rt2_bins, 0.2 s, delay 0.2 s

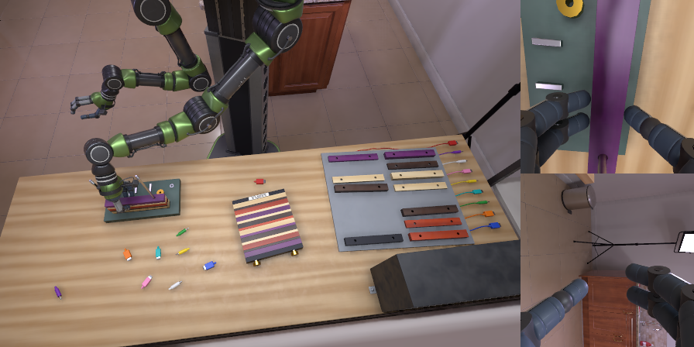R 359 -552 967, 62 -74 -26, 17 -20 97, 34, tips 0 -26 146, 12 25 146, -12 25 146. L 645 -154 958, -2 1 -100, 91 42 -1, 30, tips 0 24 145, 12 -23 146, -12 -23 146. Base. Camera 878 431 1923, -45 -15 -88, -32 95 0

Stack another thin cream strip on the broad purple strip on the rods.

0 128 128 128 128 128 128 186 128 128 128 128 128 128 128 128 128 129 128 159 127 127 128 187 128 128 128 128 128 128 128 128 128 128 128 128
